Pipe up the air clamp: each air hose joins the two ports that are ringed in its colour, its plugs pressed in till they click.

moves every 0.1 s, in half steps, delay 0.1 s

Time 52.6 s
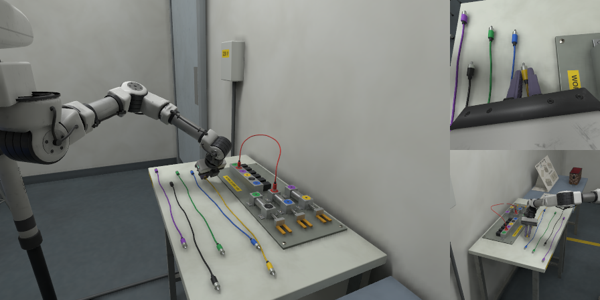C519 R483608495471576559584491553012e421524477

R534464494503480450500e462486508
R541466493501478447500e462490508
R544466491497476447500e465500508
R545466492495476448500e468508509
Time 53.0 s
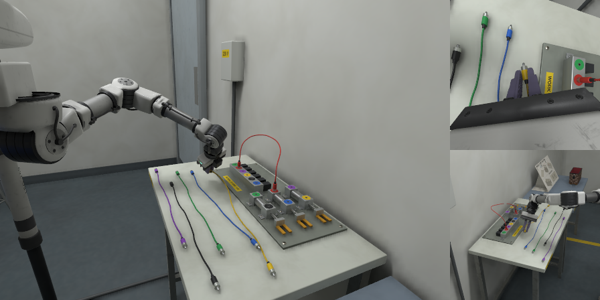C519 R490600494490581558569464563012e414521478

R547468491491474449500e472514508
R547468491489474450500e474514507
R548470490487472451500
R550472489487472451500
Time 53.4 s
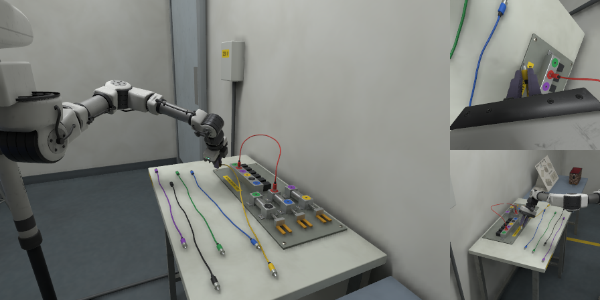C519 R499593492510584553539448576012e408524480

R552474488485474450500
R552476488483474451500
R551478491480474454500
R551482491477476453500e489542505
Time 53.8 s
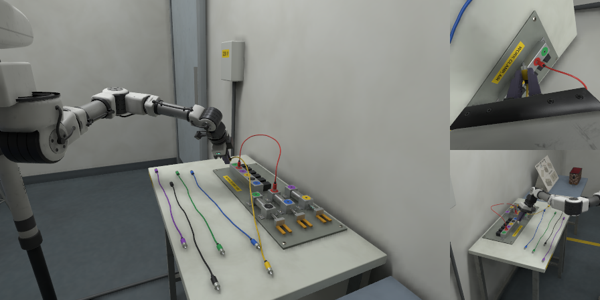C519 R510588489529583548505449586012e405530481

R549490492475478454500e486548504
R547498496473480455500
R543510501470482457500
R539520506467484460500
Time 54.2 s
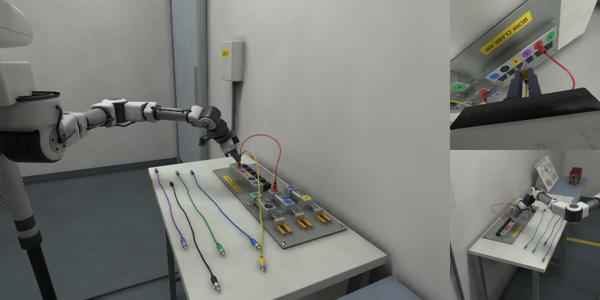C519 R520585488548578540477468592012e403540482

R533526507471486466500e487570494
R528530506475488473500e493558493
R519528504484492482500e496542493
R510526505491496489500e497528495
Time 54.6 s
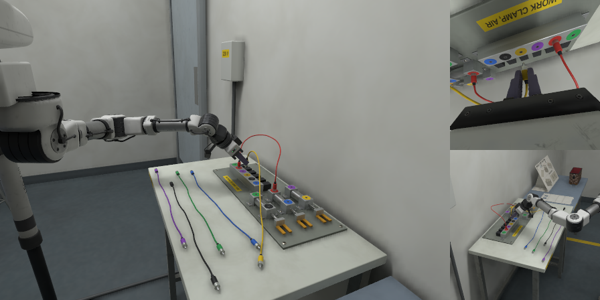C519 R527590489563572530463495593012e400554481

R505516504e501514497
R502510503
hold
R500504500
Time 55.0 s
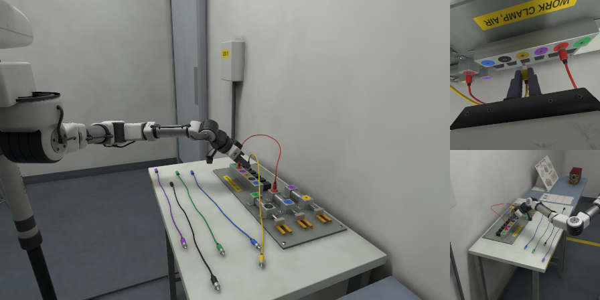C519 R529594490566570528461500592012e400559480

hold
hold
hold
hold
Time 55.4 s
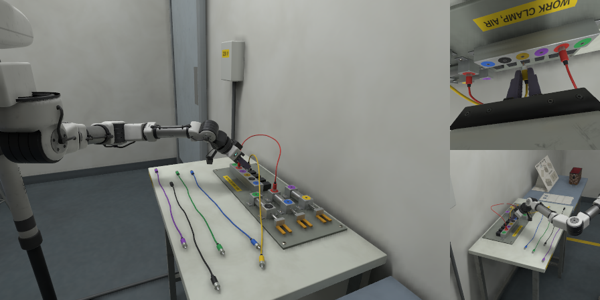C519 R529594490566570528461500592012e400559480

hold
hold
hold
hold
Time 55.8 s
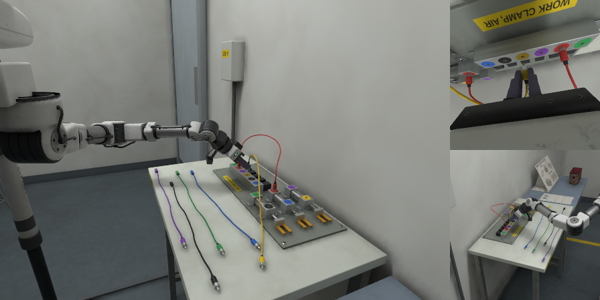C519 R529594490566570528461500592012e400559480

hold
hold
R497504499499500498500
R497508499498500497500
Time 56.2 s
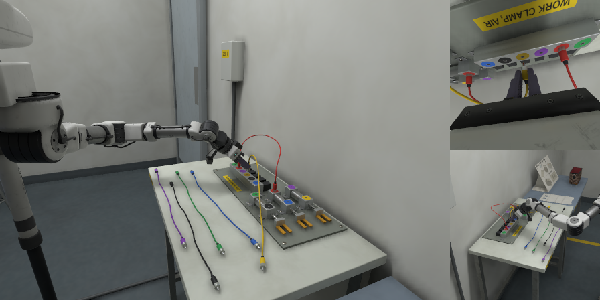C519 R529594490566570528461500592012e400559480

R497516499500500496500
R497518499500500496500
R497522499
R499522498
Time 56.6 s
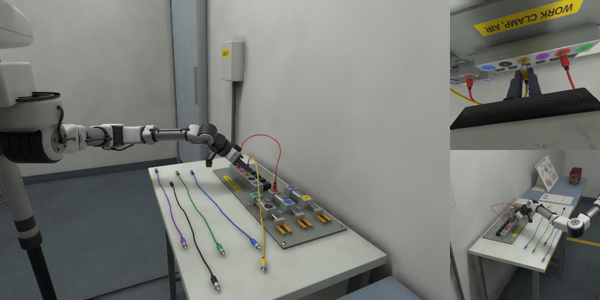C519 R528597490568568527461502592012e398562480

R499524498
R502530499
R502534499
R502536499
